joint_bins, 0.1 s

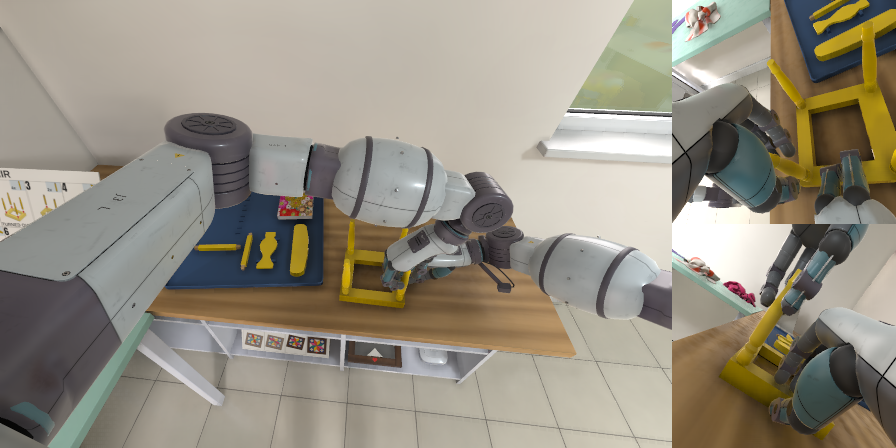R joints 80 52 -91 84 -21 52 69, 630 -140 35, -2 57 -82, -5 82 57, 18, tips 21 38 153, 30 77 154, 5 77 154. L joints 102 7 -100 94 89 -106 -161, 567 -120 127, 7 -15 -99, 34 -93 17, 24, tips 22 -36 153, 34 -80 154, 9 -80 154. Torso joints 497. Base. Head 6 46. Camera 183 9 685, 69 7 -72, 10 -99 0

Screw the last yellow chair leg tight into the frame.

129 129 128 129 128 128 129 8 128 128 128 128 128 128 128 128 128 131 128 126 128 131 130 128 51 128 128 128 128 128 128 128 128 128 128 128 128 128 128 128
